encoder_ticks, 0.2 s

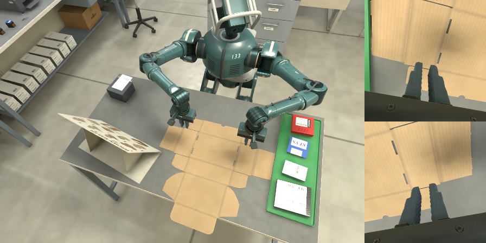R joints 108 21 -95 79 -73 95 -123, 505 -79 121, -1 0 -100, 1 -100 0, 15. L joints 106 43 -94 88 102 -98 45, 504 231 116, 0 1 -100, 1 -100 -1, 11. Torso joints 256. Base. Camera 1046 216 1059, -49 -28 -83, -37 93 -9
3278,2288,962,2949,1216,3124,653,15,3260,2537,983,3044,3204,928,2563,11,256,0,0,2048

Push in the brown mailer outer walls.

3279,2288,962,2952,1215,3124,656,0,3259,2537,983,3044,3204,928,2563,0,256,0,0,2048
